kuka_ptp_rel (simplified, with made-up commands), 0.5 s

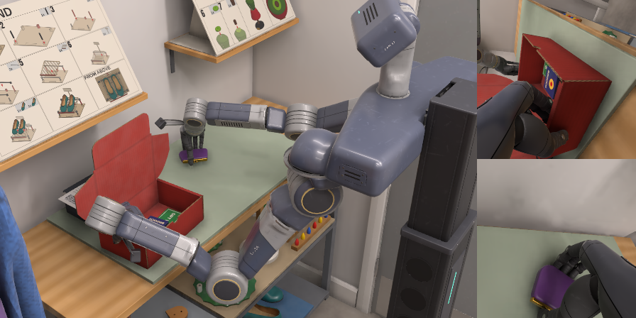R joints -8 69 -44 27 6 -76 72, 715 -97 26, 0 0 -100, 77 -64 0, 61, tips 15 7 124, 21 84 125, 4 83 125, -12 83 122, -28 69 109. L joints 39 40 -5 78 53 -107 -121, 535 352 72, 58 0 -81, 8 99 6, 5, tips 15 -35 124, 21 -56 126, 4 -54 125, -13 -51 122, -27 -51 109. Torso joints 544. Base. Camera -407 1090 1033, 52 -67 -53, -79 -61 0

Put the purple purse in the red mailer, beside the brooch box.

R: PTP_REL {A1 0.09, A2 -0.02, A3 0.01, A4 0.24, A5 -0.01, A6 -0.17, A7 -0.05}
R: GRIP(41.7)
R: SET_thumb({thumb_x 1.1, thumb_y 16.6, thumb_z -0.7})
R: SET_index({index_x 0.0, index_y -10.9, index_z -1.0})
R: SET_middle({middle_x -0.1, middle_y -8.5, middle_z -1.0})
R: SET_ring({ring_x 0.1, ring_y -1.0, ring_z 0.0})
R: SET_little({little_x 0.1, little_y 3.4, little_z 0.1})
L: GRIP(0.0)
